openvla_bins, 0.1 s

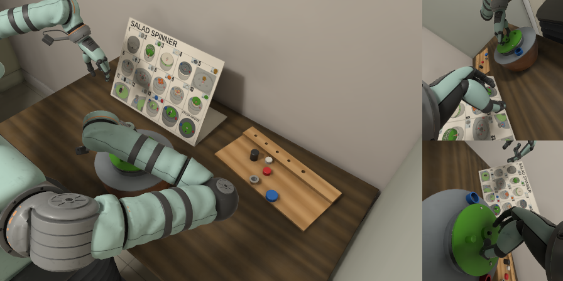R -205 22 947, 23 64 73, 3 -76 65, 20, tips 14 17 91, 14 61 92, 5 37 56. L -334 -194 1051, -3 68 73, -88 -37 31, 24, tips 13 -14 104, 13 -64 105, 6 -36 62. Base. Camera 878, 3 -68 -74

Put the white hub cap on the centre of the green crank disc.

128 125 124 128 128 128 61 128 128 128 128 128 128 128 128 129 128 128 128 128 128 128 76 128 128 128 128 128 128 128 128 128 128 128 128
